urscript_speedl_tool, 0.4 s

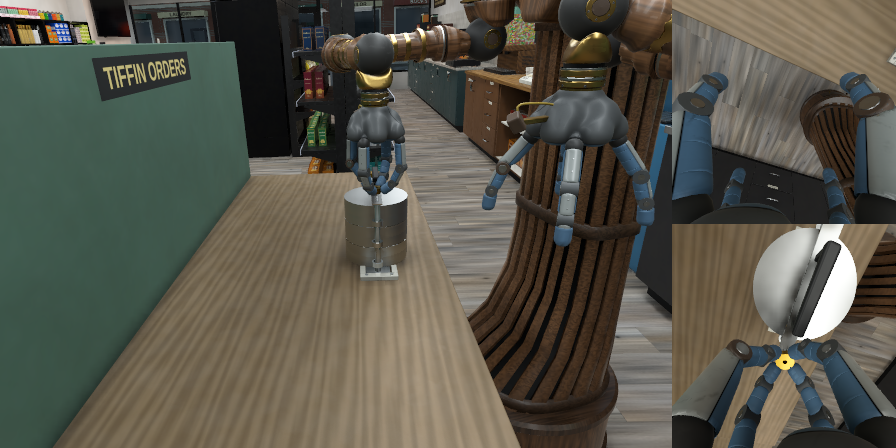R 77 312 990, 0 100 1, 87 0 -49, 21, tips 0 -19 178, 21 1 177, 0 22 178, -20 0 178. L 344 259 665, 0 100 0, -91 0 41, 195, tips 0 110 179, 110 0 179, 0 -110 179, -110 0 179. Base. Camera 537, -2 38 93, 100 5 0

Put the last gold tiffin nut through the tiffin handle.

speedl(in_tool([0.002, 0.000, 0.022, 0.00, -0.01, 0.00]), a=5) # right
rq_move(247) # right
set_thumb([0.000, 0.000, 0.000]) # right
set_index([0.000, 0.000, 0.000]) # right
set_middle([0.000, 0.000, 0.000]) # right
set_ring([0.000, 0.000, 0.000]) # right
speedl(in_tool([0.000, 0.000, 0.000, 0.00, 0.00, 0.00]), a=5) # left
rq_move(0) # left
set_thumb([0.000, 0.000, 0.000]) # left
set_index([0.000, 0.000, 0.000]) # left
set_middle([0.000, 0.000, 0.000]) # left
set_ring([0.000, 0.000, 0.000]) # left
set_base([0.000, 0.000, 0.000])
